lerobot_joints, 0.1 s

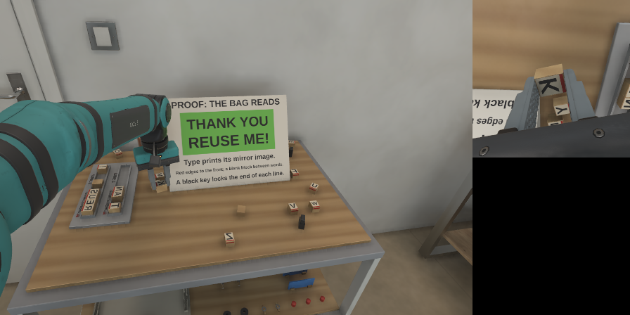R joints 8 5 103 0 71 -29, 690 -91 108, 0 -1 -100, -36 93 0, 29. Camera 47 -225 631, 82 -11 -56, -9 -99 5
{"j1.pos": 8.1, "j2.pos": 5.3, "j3.pos": 103.4, "j4.pos": -0.5, "j5.pos": 71.3, "j6.pos": -29.2, "grip.pos": 26}

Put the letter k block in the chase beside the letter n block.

{"j1.pos": 1.4, "j2.pos": 8.6, "j3.pos": 100.4, "j4.pos": -0.2, "j5.pos": 70.7, "j6.pos": -13.1, "grip.pos": 18}
